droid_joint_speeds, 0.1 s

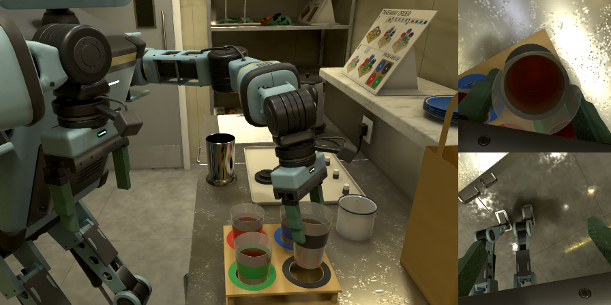R joints 138 61 -92 135 -69 95 -105, 339 -242 254, 0 0 -100, 0 -100 0, 110. L joints 118 -3 -98 56 87 -74 40, 627 -55 146, 24 -9 -97, -34 -94 0, 70. Torso joints 422. Base. Camera 662 -598 517, -30 87 -40, 95 32 -1

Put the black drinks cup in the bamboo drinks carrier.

[0.00, -0.01, 0.00, 0.00, 0.00, 0.00, 0.01, 0.00, -0.01, 0.01, 0.00, 0.03, -0.01, 0.01, 0.02, 0.43, 0.000, 0.000, 0.000, 0.00]
